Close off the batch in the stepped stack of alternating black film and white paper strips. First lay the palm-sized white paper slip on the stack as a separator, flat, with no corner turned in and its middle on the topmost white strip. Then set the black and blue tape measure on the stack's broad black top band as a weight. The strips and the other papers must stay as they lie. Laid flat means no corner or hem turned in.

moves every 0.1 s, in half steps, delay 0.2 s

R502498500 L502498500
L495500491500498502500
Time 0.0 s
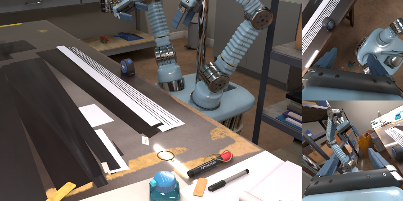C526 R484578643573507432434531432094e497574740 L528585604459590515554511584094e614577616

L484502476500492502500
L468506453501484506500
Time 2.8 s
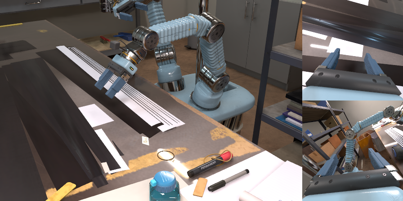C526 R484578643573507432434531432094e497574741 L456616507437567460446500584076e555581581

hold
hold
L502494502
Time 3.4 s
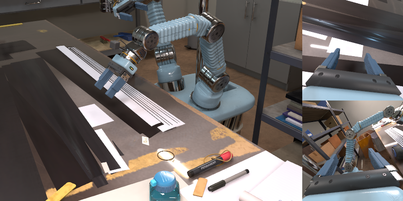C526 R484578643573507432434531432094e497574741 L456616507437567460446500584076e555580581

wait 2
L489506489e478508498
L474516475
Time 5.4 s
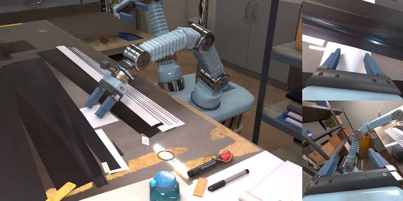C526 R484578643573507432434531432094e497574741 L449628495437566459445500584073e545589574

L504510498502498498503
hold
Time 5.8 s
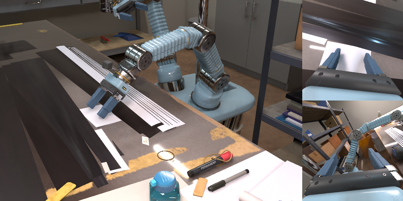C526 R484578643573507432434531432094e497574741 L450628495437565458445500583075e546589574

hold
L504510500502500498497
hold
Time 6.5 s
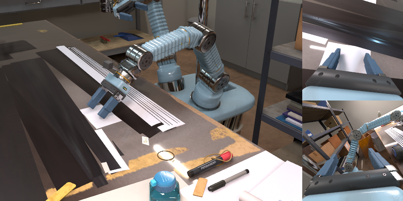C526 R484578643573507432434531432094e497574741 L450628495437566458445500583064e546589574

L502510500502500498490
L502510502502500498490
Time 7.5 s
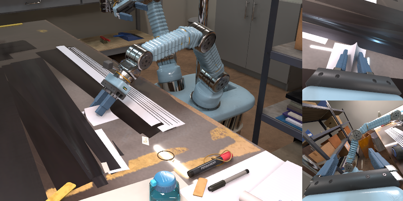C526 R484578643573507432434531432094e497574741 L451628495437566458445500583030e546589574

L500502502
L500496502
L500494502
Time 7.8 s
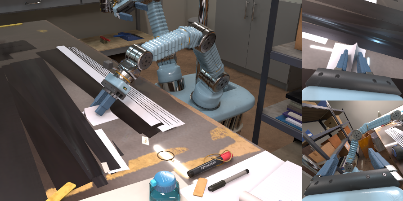C526 R484578643573507432434531432094e497574741 L451628495437566458444500583030e546589574

L502494502500500498503
L502494502500500500500
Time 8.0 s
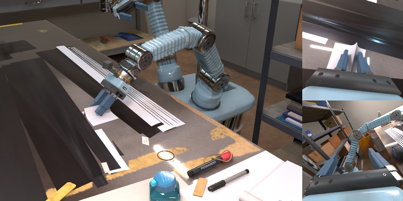C526 R484578643573507432434531432094e497574741 L450628495438567459445500583029e545589574

hold
L502496500500500500497
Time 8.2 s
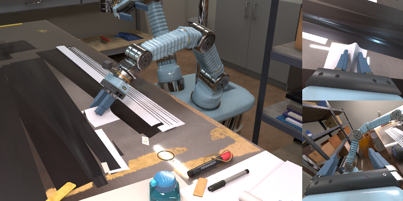C526 R484578643573507432434531432094e497574741 L450628495438567459445500583032e545589574

hold
hold
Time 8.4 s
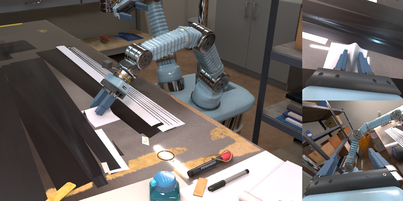C526 R484578643573507432434531432094e497574741 L450628495438567459445500583031e545589574

hold
L500498502500500500490
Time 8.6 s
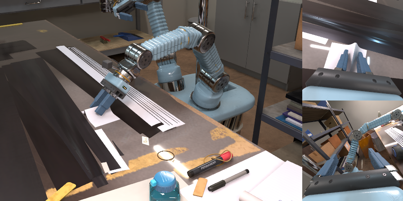C526 R484578643573507432434531432094e497574741 L451628495438567459445500583029e545589574

L500498502500500500490
L500496502500500500497
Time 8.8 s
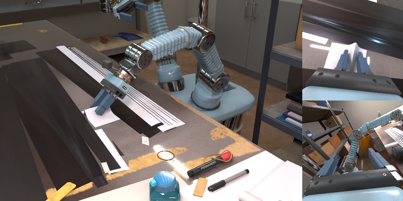C526 R484578643573507432434531432094e497574741 L450628495438567459445500583019e545589574

hold
hold
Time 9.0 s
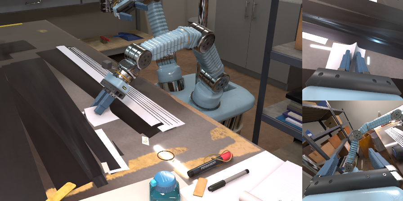C526 R484578643573507432434531432094e497574741 L450628495438567459445500583016e545589574

hold
L502488500
L502472500
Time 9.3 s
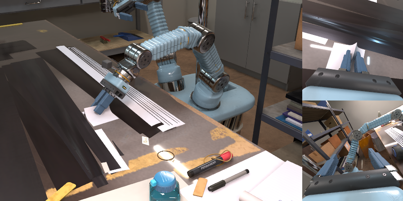C526 R484578643573507432434531432094e497574741 L450628495438567459445500583016e545589574

L500454500
L498438500500500502500
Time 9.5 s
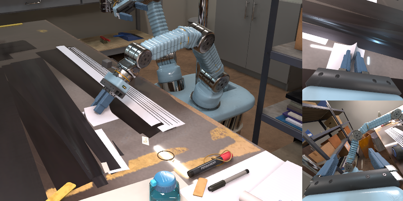C526 R484578643573507432434531432094e497574741 L450626495438567459445500583016e545589574

L502424502
L509408507498500504500
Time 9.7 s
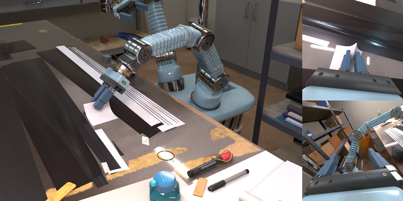C526 R484578643573507432434531432094e497574741 L450620494438567459445500583016e544589574

L528416525498502502500
L551446549
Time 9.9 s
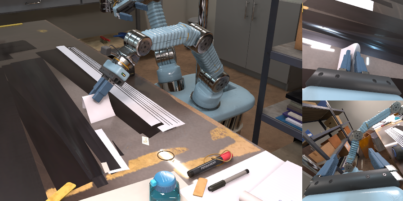C526 R484578643573507432434531432094e497574741 L450614495438567459445499583016e543589574

L574476567500504500500
L583492574502506498500
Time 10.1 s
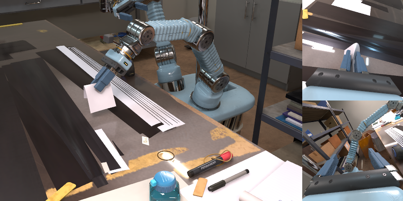C526 R484578643573507432434531432094e497574741 L455606499437566459445500584016e548585578

L580502570
L568512563502504498500
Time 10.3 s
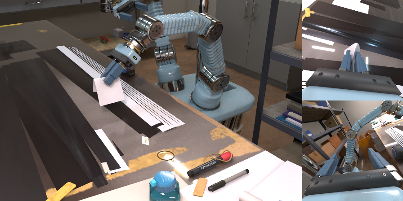C526 R485578643573507432434531432094e497574741 L463605507436566460447500585016e559578584

L551524549
L528538527500502498500
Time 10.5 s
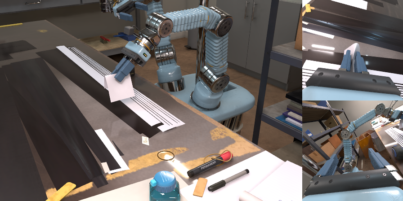C526 R484578643573507432434531432094e497574741 L470606513436566461448500585016e568575588

L505544515
L495538514
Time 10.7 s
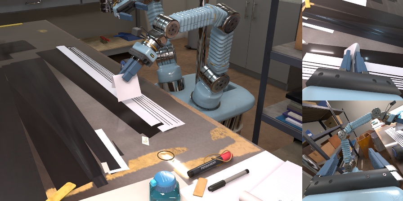C526 R485578643573507432434531432094e497574741 L474610516436566461448500586016e573574590

L492528515
L492522515
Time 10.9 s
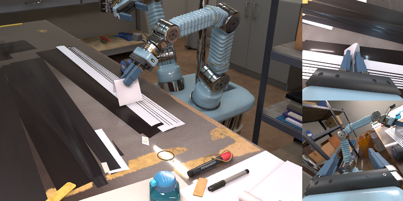C526 R484578643573507432434531432094e497574741 L473614517436567462448500586016e573574591

L493518513
hold
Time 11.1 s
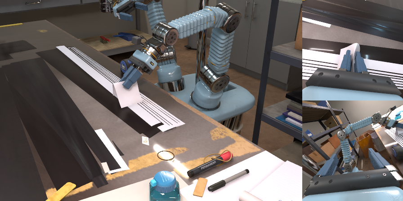C526 R484578643573507432434531432094e497574741 L472616518436567462448500586016e573573591

hold
hold
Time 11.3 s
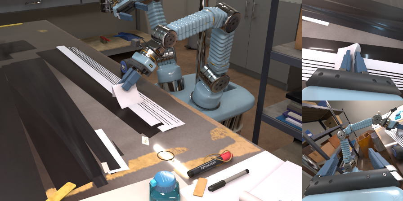C526 R484578643573507432434531432094e497574741 L472618520436567462449500586016e573573591

L502496500500500500527
hold
hold
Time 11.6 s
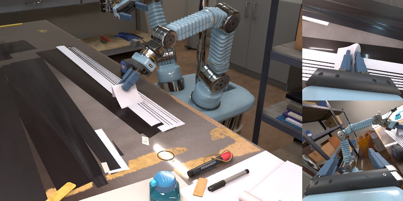C526 R484578643573507432434531432094e497574741 L472618520436567462449500586016e573573591

hold
hold
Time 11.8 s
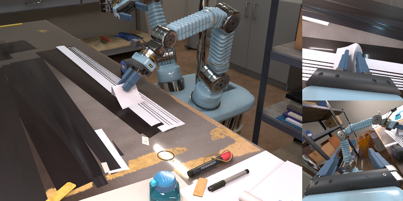C526 R484578643573507432434531432094e497574741 L472618520436567462449500586039e573573591

hold
L502498502500500500529
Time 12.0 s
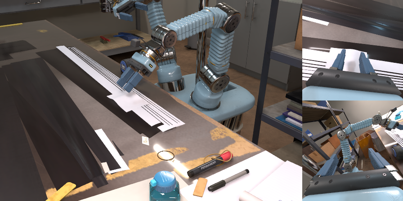C526 R484578643573507432434531432094e497574741 L472618520436567462449500586043e573573591

hold
hold
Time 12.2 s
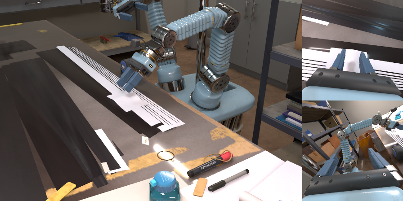C526 R484578643573507432434531432094e497574741 L472618520436567462449500586043e573573591

hold
hold
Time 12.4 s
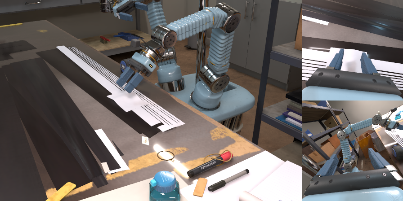C526 R484578643573507432434531432094e497574741 L472618520436567462449500586067e573573591

hold
L504490502
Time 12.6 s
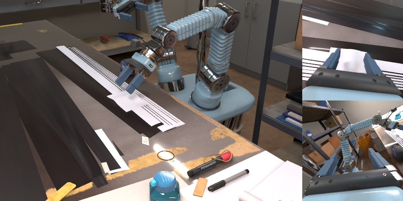C526 R484578643573507432434531432094e497574741 L472618520436567462449500586072e573573591

L508480505
L513470507
L513468507
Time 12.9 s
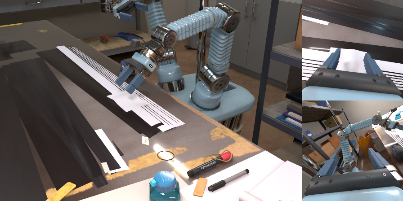C526 R484578643573507432434531432094e497574741 L472618520436567462449500586072e573573591

L511476507
hold
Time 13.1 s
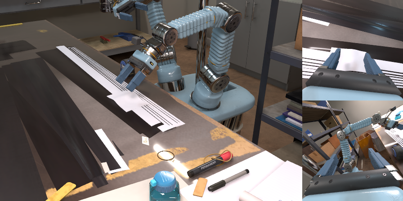C526 R484578643573507432434531432094e497574741 L473615521436567462449500586072e575573592

hold
hold
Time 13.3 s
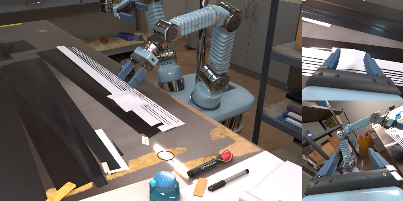C526 R484578643573507432434531432094e497574741 L474613521436567462448500586072e575573592

L501494510
L502492518e498494516
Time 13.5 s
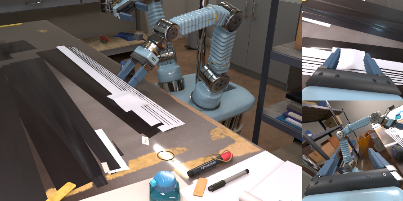C526 R484578643573507432434531432094e497574741 L474613521436567462449500586072e575573592

L502490522e498490522
L502490524500500500506e498490524
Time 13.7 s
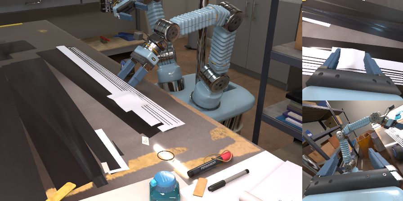C526 R484578643573507432434531432094e497574741 L474613522436567462448500586072e576572593

L504492524e500492522
L504492524e500492524
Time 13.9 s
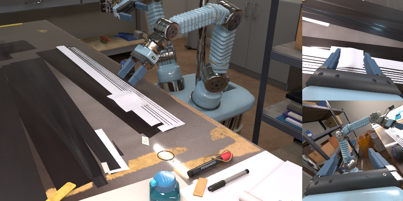C526 R484578643573507432434531432094e497574741 L474612525436567462449500586072e576571595

L504492524e498492524
L503490526e497492526
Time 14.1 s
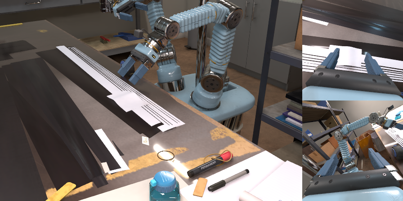C526 R484578643573507432434531432094e497574741 L474612527436567462449500586078e576571598

L503490526e497492526
L506488525500500498500e500492524
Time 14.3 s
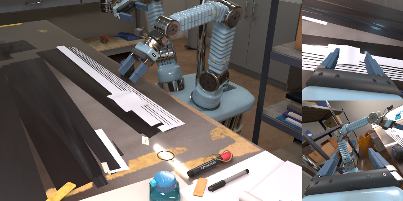C526 R484578643573507432434531432094e497574741 L475611529436567462449500586078e576570599

L506492525e500494524
L505492529500500498506e497492532
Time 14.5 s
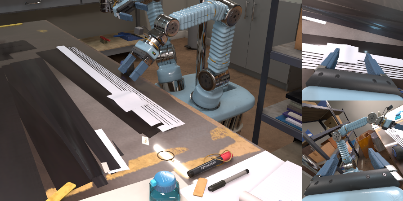C526 R484578643573507432434531432094e497574741 L475610531436567462449500586078e576570601

L505486555e489486567
L510476585502498498505e484482607
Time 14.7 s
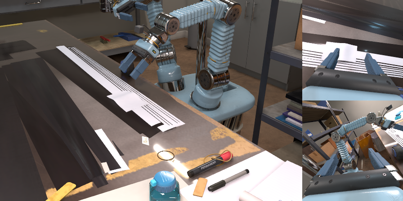C526 R484578643573507432434531432094e497574741 L475610534437568462449500586084e576569605

L512474606e481488633
L512478608502498498505e479498635
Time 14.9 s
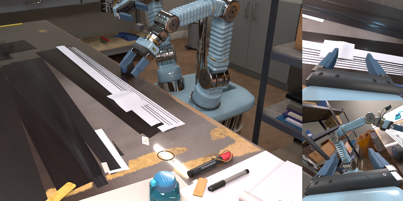C526 R484578643573507432434531432094e497574741 L476608542437568462448500586089e574567616

L509486609e477510634
L509494609e477520630
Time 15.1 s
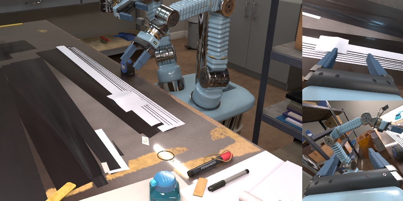C526 R484578643573507432434531432094e497574741 L477606553438568462448500585094e572566629

L509506609502500496500e477530628
L510516605e498530602
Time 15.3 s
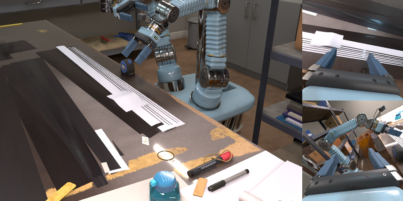C526 R484578643573507432434531432094e497574740 L477605564438568462447499585094e571568643

L508526601502500496500e527524569
L509530591e544516542
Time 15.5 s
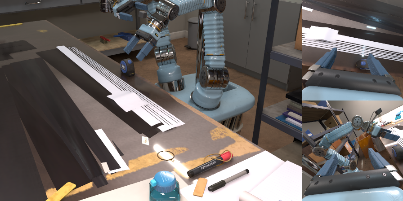C526 R484578644573507432434531432094e497574740 L478606575439569462447500585094e570571655

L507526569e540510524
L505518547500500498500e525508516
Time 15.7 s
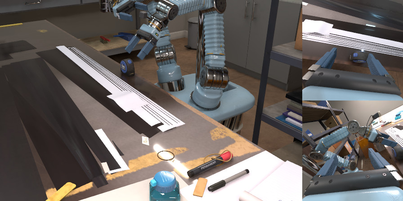C526 R484578644573507432434531432094e497574740 L479609585439570462447499585094e574573660

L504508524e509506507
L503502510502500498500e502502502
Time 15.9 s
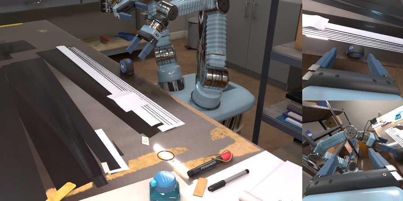C526 R484578644573507432434531432094e497574740 L479611589439570462447500585094e576574661

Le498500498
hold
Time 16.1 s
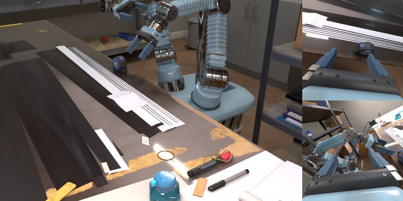C526 R484578644573507432434531432094e497574740 L479612591440571463447500585094e578575662

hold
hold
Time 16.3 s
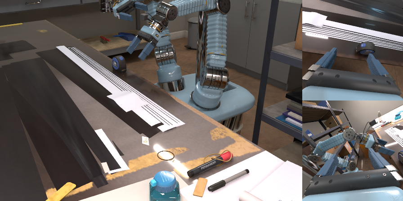C526 R484578644573507432434531432094e497574740 L479612591440571463447500585094e578575662

hold
L502498498
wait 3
L489498513500504500500
L473498528498508500500
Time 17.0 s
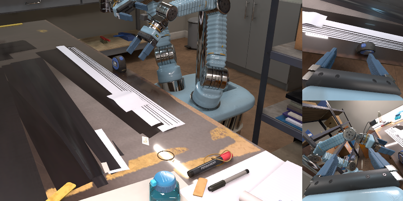C526 R484578644573507432434531432094e497574740 L479612591440571463447500585094e578574662

L456502542498514500500
L445508545498518502500e486490481
